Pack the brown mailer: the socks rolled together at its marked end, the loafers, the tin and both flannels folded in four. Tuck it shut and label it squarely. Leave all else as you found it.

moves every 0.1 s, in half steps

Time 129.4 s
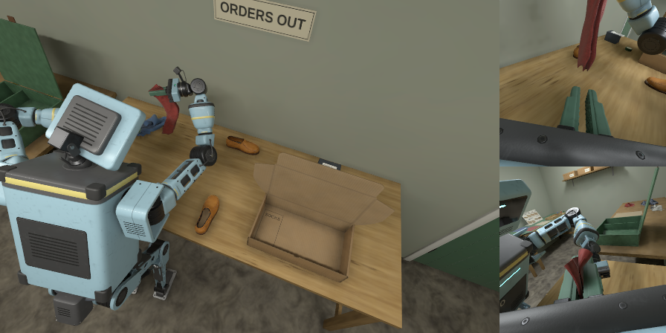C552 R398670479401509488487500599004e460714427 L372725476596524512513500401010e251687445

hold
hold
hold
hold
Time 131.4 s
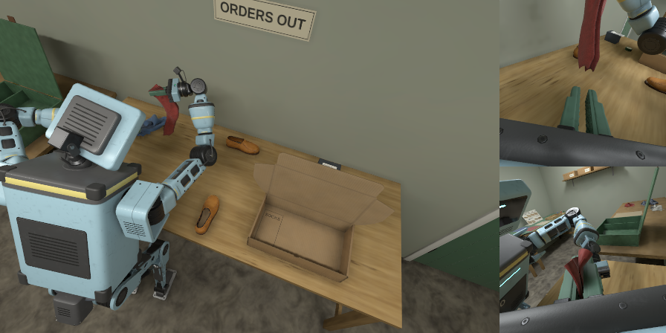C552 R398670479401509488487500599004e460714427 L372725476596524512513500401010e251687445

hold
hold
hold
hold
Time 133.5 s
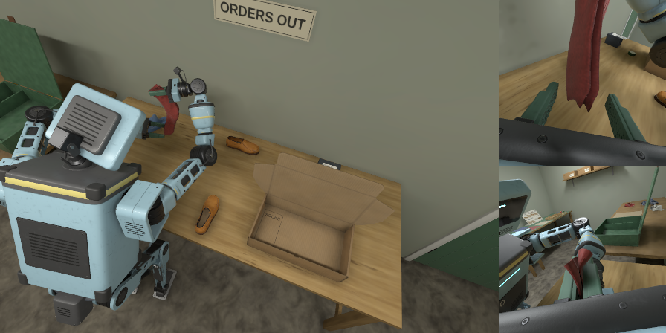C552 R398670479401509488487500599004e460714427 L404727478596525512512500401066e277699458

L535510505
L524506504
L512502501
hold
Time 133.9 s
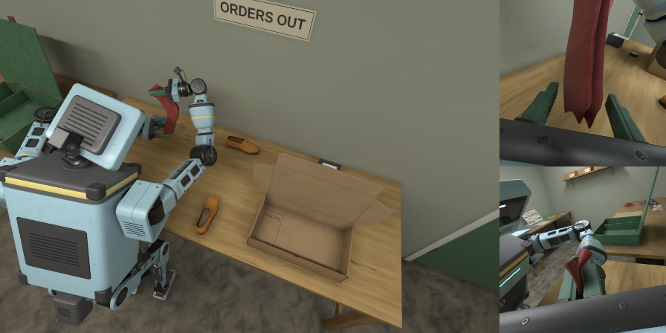C552 R398670479401509488487500599004e460714427 L410728478596525512512500401066e283701460

L500500500
hold
L500500500500500500460
L500500500500500500460
L500500500500500500460
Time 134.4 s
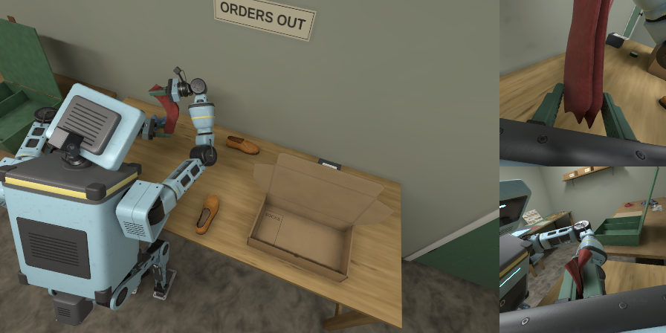C552 R398670479401509488487500599004e460714427 L410728478596525512513500401050e283701460

L500500500500500500460
L500500500500500500464
hold
hold
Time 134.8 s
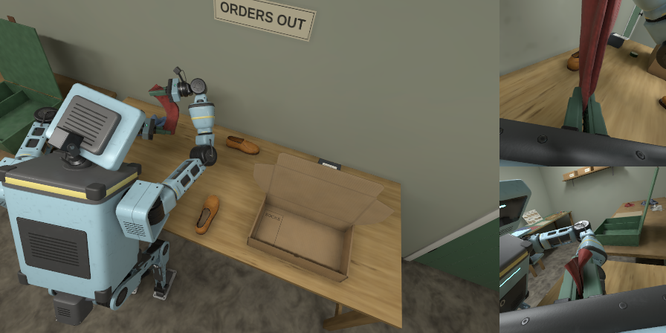C552 R398670479401509488487500599004e460714427 L410728478596525512513500401004e283701460

hold
hold
hold
hold
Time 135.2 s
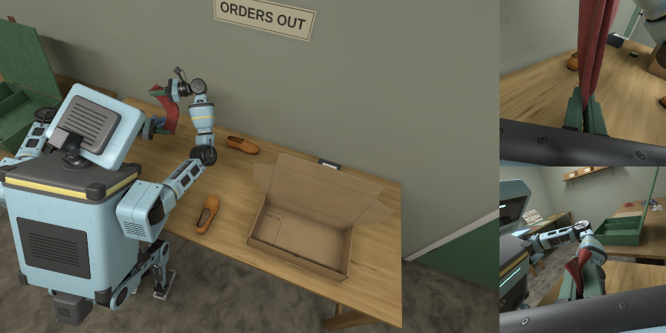C552 R398670479401509488487500599004e460714427 L410728478596525512513500401004e283701460

hold
hold
hold
hold
R519494501500500507500
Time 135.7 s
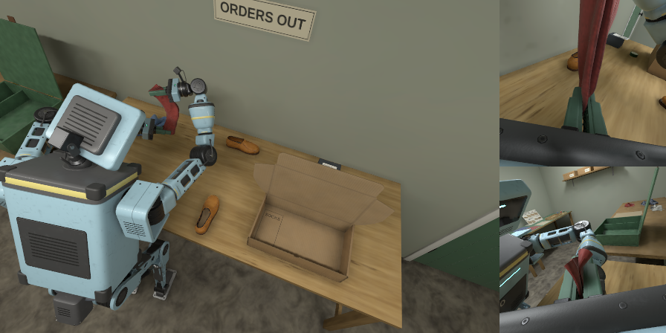C552 R398670479401509488487500599004e460714427 L410728478596525512513500401004e283701460

R538490501499500512500e516502491
R545490502498500513500
R545488502498500513500
R542490502498498513500
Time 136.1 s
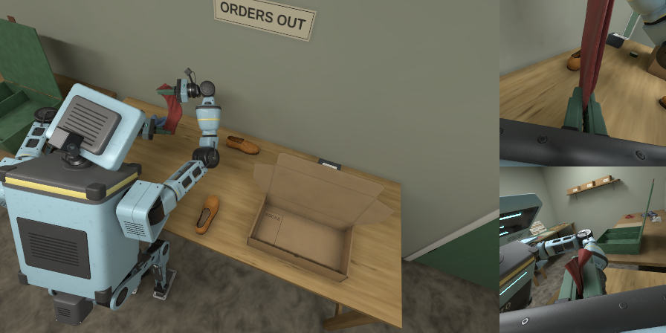C552 R408667480401498488488500599004e463715425 L410728478596525512513500401004e283701460

R540490501499498512500
R526494501500500507500
R509498501501500503500
hold
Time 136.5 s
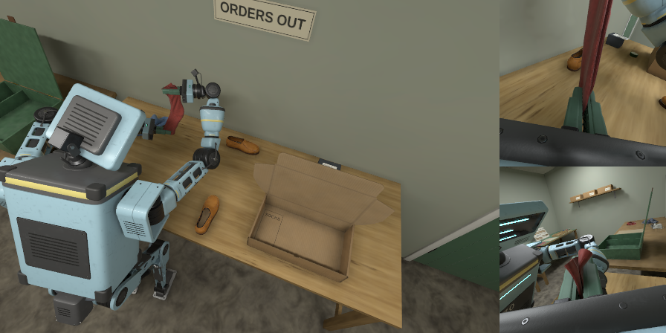C552 R413667480401493487487500599004e464715425 L410728478596524512513500401004e283701460

hold
hold
hold
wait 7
R500490500 L500500500463490494500
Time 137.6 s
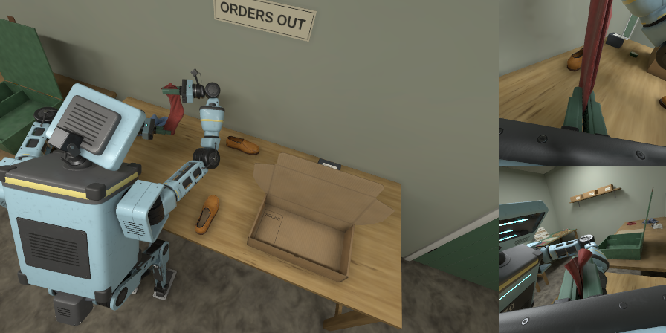C552 R412667480401493487487500599004e463715425 L410728478596524512513500401004e283701460

R501482503 L500500500425480490500
R501486503 L500502500413478489500
R501494503 L500502500413478489500
R501498503 L499502502412478491500
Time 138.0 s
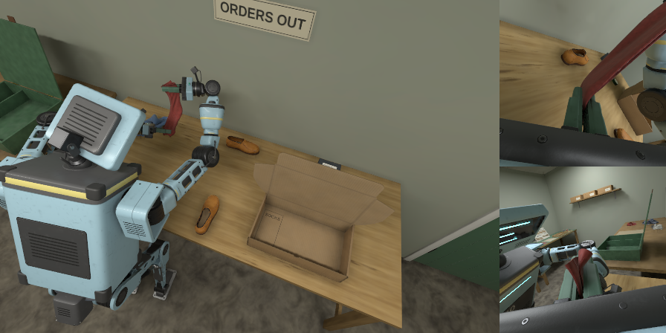C552 R412664481401493487487500599004e463713426 L410728478596524512525436428004e282707459

R499500502 L497502501412478491500
R498504503 L497502501413478489500
R498508503 L499504502411478488500
R496510502 L499504502410478490500
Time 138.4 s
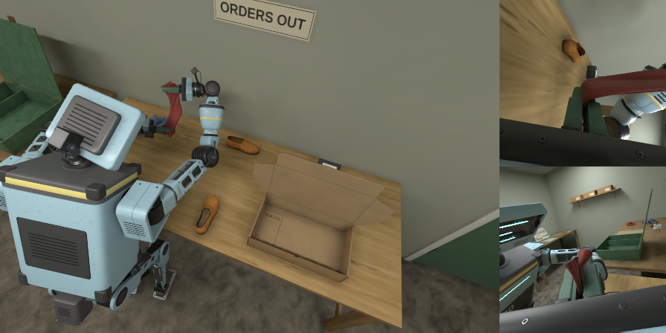C552 R412665481401493487487500599004e462714426 L410728478596524512526406480004e281717458

R497510501 L499504502412478491500
R497512501 L500504500412476491500
R499512502 L500504500410476490500
R499512502 L499504502410478490500
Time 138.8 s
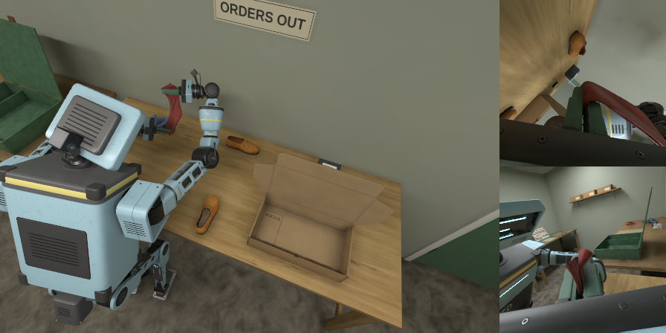C552 R411668482401493487487500599004e462716426 L410728478596524512514417554004e283728456

R496514502 L499504502410478490500
R494516501 L499504502412476491500e510534490
R494516501 L499504502413476489500
R497516501 L499502502411476488500
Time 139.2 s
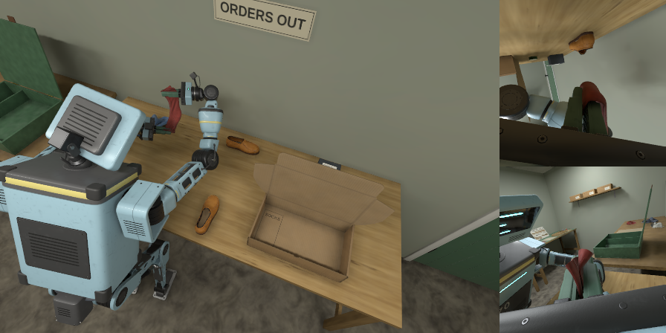C552 R410672482401493487487500599004e462718425 L410728478596524512496469595004e285736454

R497516501 L499502502410478490500e513530487
R497516501 L500504500412478491500
R497514501 L499504502416478491500
R499508502 L499502502448486494500
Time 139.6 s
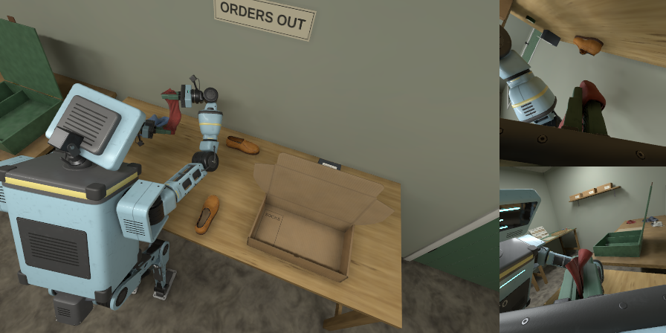C552 R409675482401493487487500599004e462721425 L410728478596524512481530593004e288743451

L499502502482494498500
hold
hold
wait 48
L501502503499500502500
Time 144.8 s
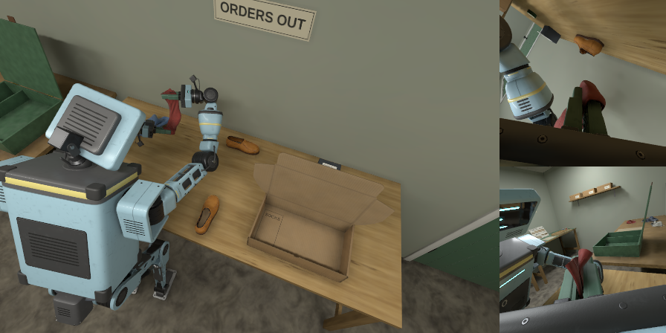C552 R409675482401493487487500599004e462721425 L410728478596523512480533592004e289744450

R496498499500502500500 L501502503493500500500
R489498498500504500500 L500500500486500500500
R485496497500506500500e510508492 L498500499477500499500
R483496496500506500500 L500498500472498498500
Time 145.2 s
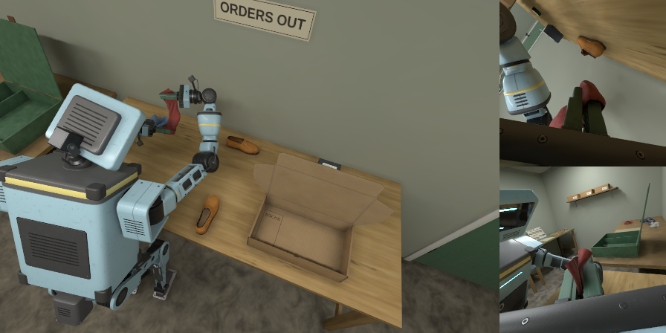C552 R407675482401493490490500599004e463722424 L410727478597524509481543588004e289744450

R481496496500508500500 L501498498470498499500
R479494498500508500500 L500498500468500497500
R481494499501508498500 L500498500467500499500
R483498500501506498500 L500498500468498500500
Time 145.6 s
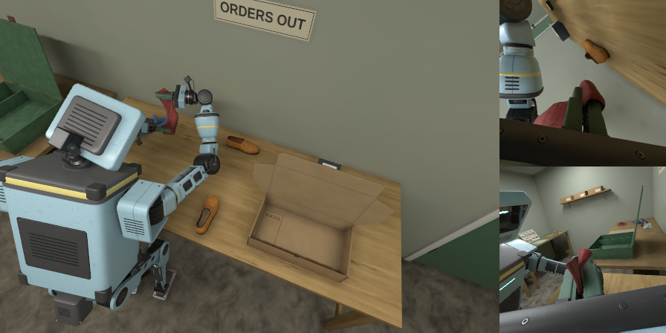C552 R403674481400493496496500600004e463724423 L410727478597524504481563575004e291745450

R490498500500508500500 L500498500468498500500
R494498501500508500500 L498498499468500500500
R500500500500508500500 L500498500468500500500
R500500500500508500500 L501498498467500502500
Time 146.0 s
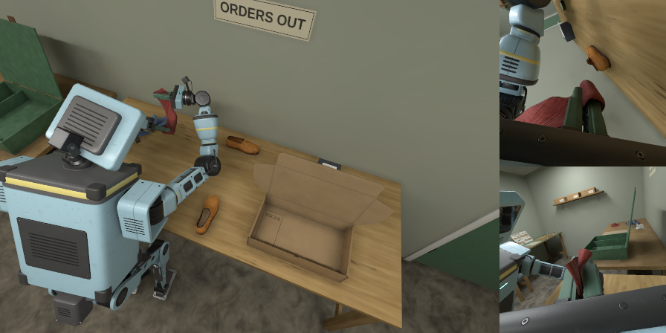C552 R401674482400493501501500600004e465726422 L410725477597524499482579558004e292745450

R499500502500508500500 L501498498467498502500
R499500502500506500500 L500498500469498503500
R499500502500506500500 L500498500469500503500e502490504
R500500500501508498500 L500498500469500503500
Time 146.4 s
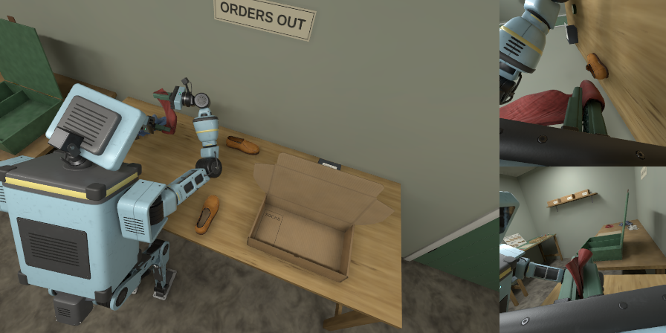C552 R401674482400493506506500600004e466728420 L410724477597524493480591537004e294744451

R500500500501508498500 L500498500469498503500
R499500502500508500500 L500498500468498505500
R499500502500508500500 L500500500468500505500
R500500500500508500500 L500500500468500505500
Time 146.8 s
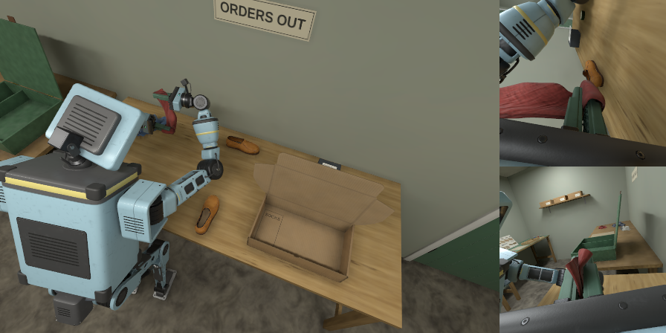C552 R401674482401493513513500599004e467729419 L410724476596524488478597514004e295743451

R500500500 L500498500468498505500
R500502500500502500500 L500498500469494506500
R501504503 L500500500469492506500
R502504501 L499500502469492506500
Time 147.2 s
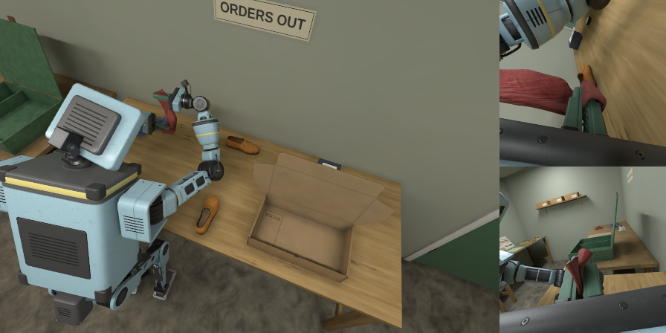C552 R401675482401493515515500599004e468730418 L410723476596524485475596490004e295742451

R500504500 L501500503469492506500
R500504500 L502500501469492506500
R500504500 L500500500468492505500
R502504501 L500500500467492506500
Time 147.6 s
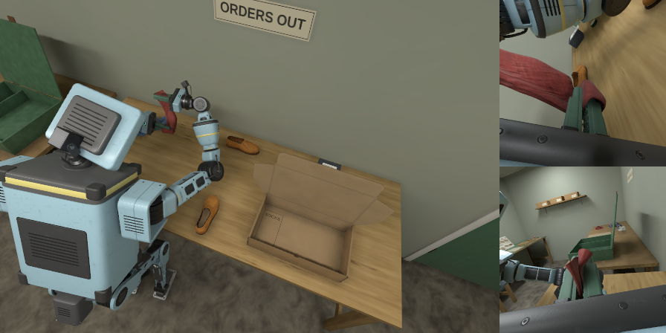C552 R401676482401493515515500599004e468730417 L410723476596524485473590466004e295741452

R502504501 L500500500468492507500
R500504500 L500500500469492506500
R500504500 L500500500468492505500
R500504500 L500500500468492505500
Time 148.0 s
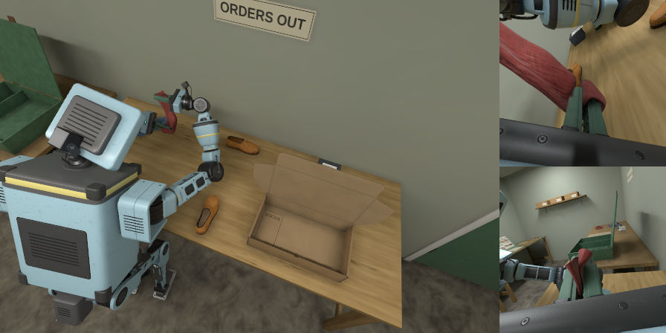C552 R401677482401493515515500599004e468731417 L410722476596524485472578444004e294741452

L499498502472492505500
R500502500 L500498500476494503500
R502502501 L500500500481496504500
L500502500486496503500
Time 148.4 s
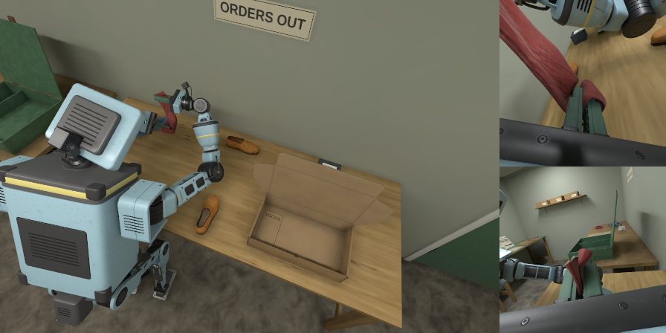C552 R401678482401493515515500599004e468731417 L410722476596524485473566430004e294740453

R500500500 L500500500492498502500
hold
hold
hold
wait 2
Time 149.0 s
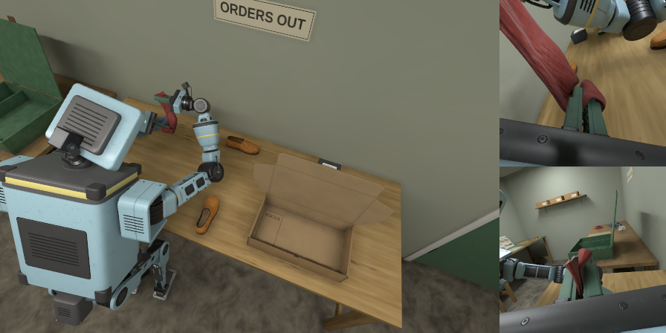C552 R401678482401493515515500599004e468732417 L410722476596524485473562427004e294740453

R500500500 L500502500493498500500
R497500501 L500502500484496502500
R494502501 L499500502478494504500
R494502501 L499500502472492505500
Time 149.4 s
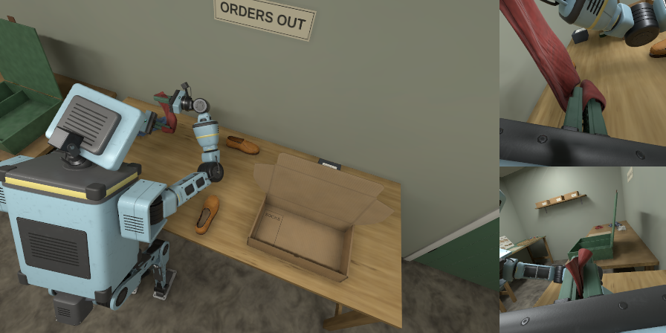C552 R400678483401493515515500599004e468732417 L410722476596524485475552419004e294740453

R494500501 L500502500471492504500
R494500501 L501502498471492504500
R496502499501500498500 L500502500468494505500
R497502501 L500502500468494505500
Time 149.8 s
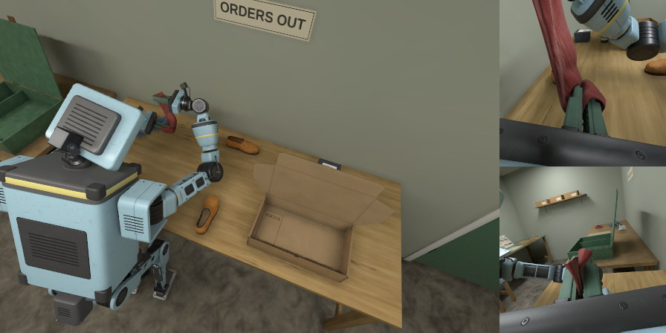C552 R399679483401493515515500599004e467732417 L410722476596523485478531408004e293739453

R497504501 L500502500471492504500
R497504501 L500502500471492504500
R499504502 L500502500468494505500
R499504502 L500502500468494505500
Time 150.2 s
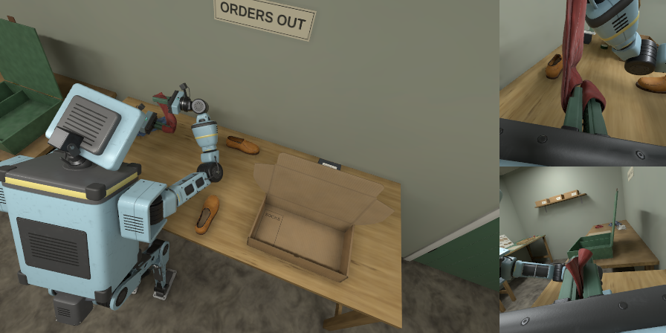C552 R399680483401493515515500599004e467733417 L410722476596523485483509402004e293739453

R499504502499500497500 L500502500469492506500
R500504500 L500502500469492506500
R500504500 L501502498471494504500
R500506500 L501502498469494503500
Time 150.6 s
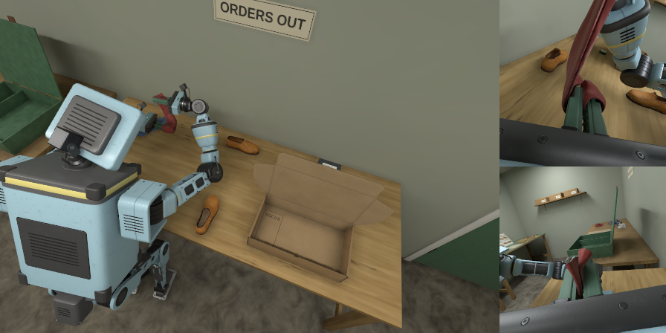C552 R399681483401495514514500599004e467733417 L410722476596522485488487402004e293738453

R500506500 L500502500468492505500
R502506501 L498502499469492506500
R502504501 L500500500471494504500
R500504500e508496496 L500502500471494504500
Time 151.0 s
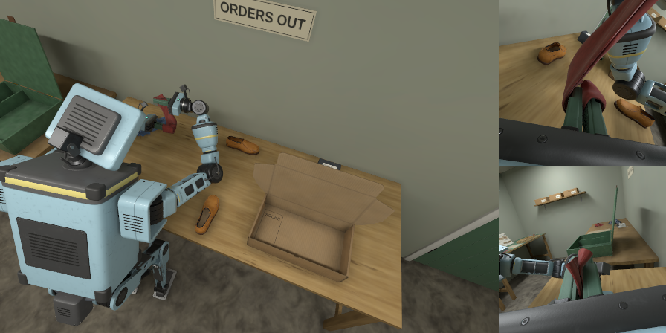C552 R399683483401495514514500599004e467734417 L410722476596522485494464407004e292738454

R500506500499502497500e509498494 L500502500468494505500
R500506500e504500498 L501500498468494505500e485470512
R502506501 L502500497471494504500e466424525
R502506501 L500500500471494504500e466410525
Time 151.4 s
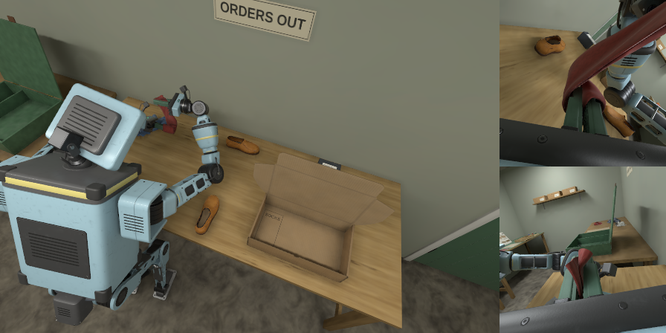C552 R399684483401496515515500599004e468734416 L411722476597521485499446416004e288730456

R500506500 L498502503469492506500e476424518
R500506500 L499502502469492506500e485438512
R502506501 L498502499469494506500
R503504499 L500500500471494504500
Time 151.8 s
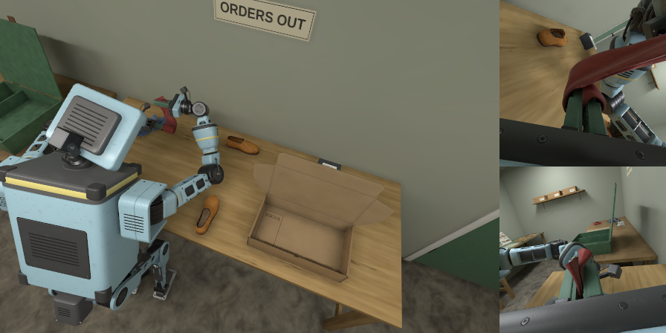C552 R399685483401496515515500599004e468735416 L410722476597521485506426433004e284715459

R500506500 L499500502473494504500
R500504500 L499500502476494503500
R500504500 L500502500479496503500
R500502500499500497500 L500502500486498503500
